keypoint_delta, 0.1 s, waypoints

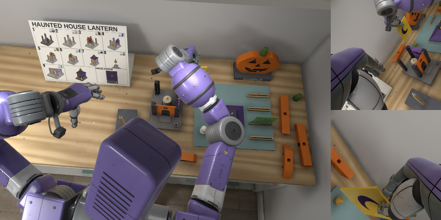R 110 882 528, 52 84 -13, 9 10 99, 0, tips 15 40 124, 21 55 123, 5 54 120, -10 40 66. L -239 735 294, -1 100 0, -59 -1 -80, 96, tips 15 12 123, 21 -106 124, 4 -106 125, -13 -107 122. Base. Camera 1146, 0 93 37, 100 0 0

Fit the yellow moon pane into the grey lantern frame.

R449498501498499493499500493t500508497i500496498m500496498r500500500 L499500499503501500502499500 B500500500
